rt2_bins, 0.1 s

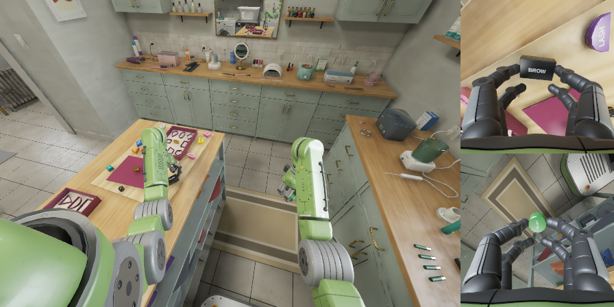R 559 -116 101, 0 -1 -100, -79 61 0, 25, tips 18 -20 146, 18 21 146, -18 14 145, -18 -14 145. L 542 449 48, 0 0 -100, -84 54 0, 52, tips 19 34 146, 18 -34 146, -18 -27 145, -18 28 145. Base. Head 15 45. Camera 114 23 737, 68 18 -71, 26 -97 0

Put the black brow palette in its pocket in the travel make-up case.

0 128 128 128 128 128 128 234 128 128 128 128 128 128 128 128 128 128 128 128 125 132 137 128 126 132 180 128 128 128 128 128 128 128 128 128 128 128 128 128 128 128 128 128
